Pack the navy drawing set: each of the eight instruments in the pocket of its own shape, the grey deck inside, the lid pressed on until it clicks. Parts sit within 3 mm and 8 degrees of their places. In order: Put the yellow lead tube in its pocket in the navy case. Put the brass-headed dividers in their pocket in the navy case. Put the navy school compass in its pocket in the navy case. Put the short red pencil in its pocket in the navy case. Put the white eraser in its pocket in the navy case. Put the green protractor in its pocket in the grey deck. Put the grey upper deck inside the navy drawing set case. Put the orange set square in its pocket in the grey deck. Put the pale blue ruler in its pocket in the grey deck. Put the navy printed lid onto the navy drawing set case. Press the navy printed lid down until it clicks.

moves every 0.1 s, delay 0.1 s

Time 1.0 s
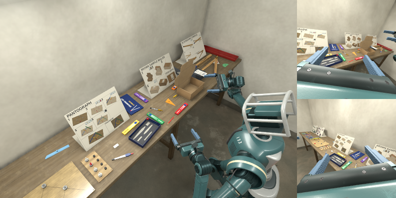C541 R597677489400508501499470595110e677730530 L546691400470506595595503530110e566756318

hold
R499501500
R495503498499499499500
R489508495497498497500
R482513492495497495500e489500499
R475518489494496493500e483502498
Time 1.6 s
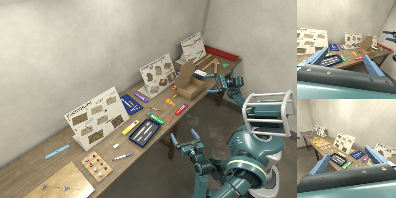C541 R595678488400510499497472596110e675730530 L546691400470506595595503530110e566756318

R468524485493494492500e479503496
R463532478492493490500e476505495
R461538473492493488500e473502493
R460543467493494486500e468502491
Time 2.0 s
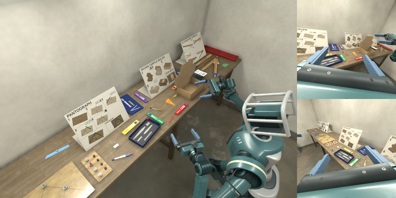C541 R582689481403521490486483598110e666731528 L546691400470506595595503530110e566756318

R461550461494493485500e467504489
R463555456495493484500e466503487
R467559454497494484500e466501485
R472562452499495484500e467501483
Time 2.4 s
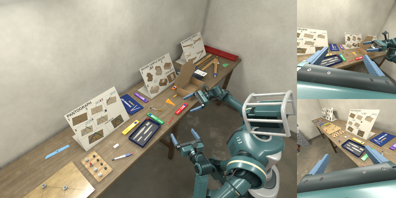C541 R565710466411540477474497597110e652732524 L546691400470506595595503530110e566756318

R479564452501495485500e469500482
R485564455503495486500e471499481
R490562460504496487500e474500482
R495557465504497488500e477498483
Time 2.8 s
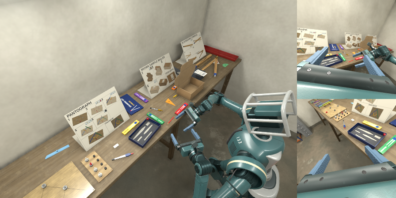C541 R555737446424559472467503594110e638733516 L546691400470506595595503530110e566756318

R499551471505497490500e481498485
R501544477505497492500e484498486
R502536483505498494500e487499488
R502526488504499496500e490500490
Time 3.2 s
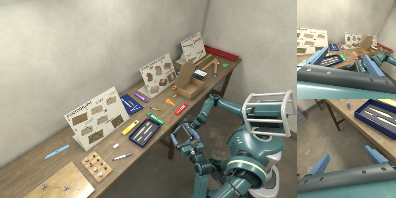C541 R554759433436571473463502593110e629732509 L546691400470506595595503530110e566756318

R502516492503499497500e494500494
R501508497e497499497
hold
hold
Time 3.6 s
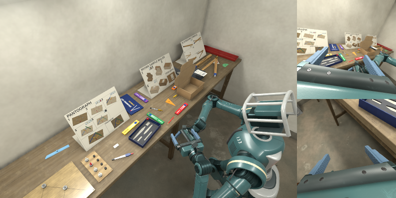C541 R555767429439576475462500593110e626732506 L546691400470506595595503530110e566756318

hold
hold
L499500502500501499500
L498500506500503498500
L496500511501504497500e494500510
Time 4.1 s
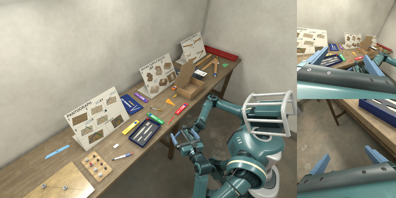C541 R555767429439576475462500593110e626732506 L546691400471507595596502529110e566756318

L495499515501506497500e491500515
L495499520500508496500e489497518
L496500526499509495500e487495521
L497500532499510494500e486493524
